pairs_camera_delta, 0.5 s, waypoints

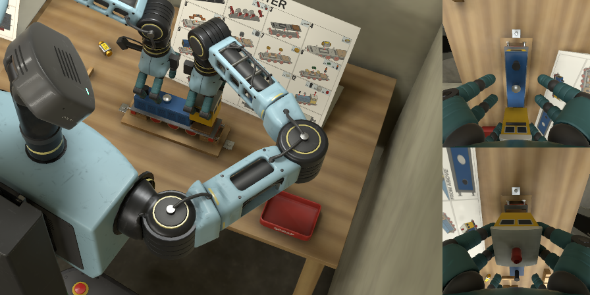R -35 -98 1635, -6 54 84, -36 78 -52, 49, tips 19 -32 119, 19 33 121, -19 32 121, -19 -33 121. L -143 -139 1649, -6 54 84, 36 -78 52, 61, tips 19 39 122, 19 -38 122, -19 -38 122, -19 39 122. Base. Camera 1459, 6 -54 -84

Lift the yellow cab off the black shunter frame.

R: position x=+41 y=+41 z=-47 rotation rx=+0.1 ry=-0.3 rz=-0.4 grip=-15 thumb thumb_x=+0 thumb_y=+23 thumb_z=-9 index index_x=+0 index_y=-36 index_z=-18 middle middle_x=+0 middle_y=-36 middle_z=-17 ring ring_x=+0 ring_y=+36 ring_z=-19 | L: position x=+0 y=-1 z=-1 rotation rx=-0.1 ry=+0.0 rz=+0.5 grip=+1 thumb thumb_x=+0 thumb_y=+0 thumb_z=+0 index index_x=+0 index_y=+0 index_z=+0 middle middle_x=+0 middle_y=+0 middle_z=+0 ring ring_x=+0 ring_y=+0 ring_z=+0 | base forward=+0 left=+0 turn_left=+0.0
